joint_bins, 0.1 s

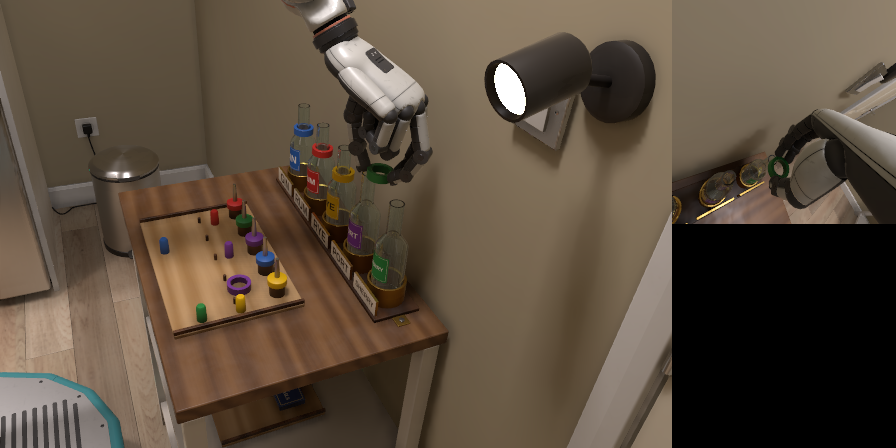R joints 15 32 70 -43 58 32, 770 -248 258, -2 -1 -100, 65 -76 -1, 34, tips 21 38 176, 34 93 178, 9 93 177, -14 60 80, -31 59 73. Torso joints 464. Base. Camera 364 -945 690, 36 75 -56, 91 -40 5

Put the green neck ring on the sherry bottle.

131 133 123 134 123 120 35 128 128 128 128 128 128 128 128 128 128 128 128 128 128 128 128 128 128 128
